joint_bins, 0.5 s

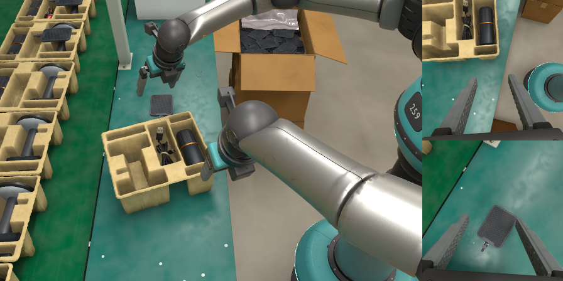R joints 81 40 -93 67 -118 75 98, 569 -321 62, 27 -32 -91, -89 -44 -11, 80. L joints 116 39 -118 107 -69 50 -13, 424 39 173, 13 -38 -91, -95 -31 -1, 52. Torso joints 165. Camera 466 472 759, -3 -65 -76, -100 5 0

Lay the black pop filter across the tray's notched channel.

131 100 140 68 154 159 145 254 128 128 128 128 128 128 128 167 128
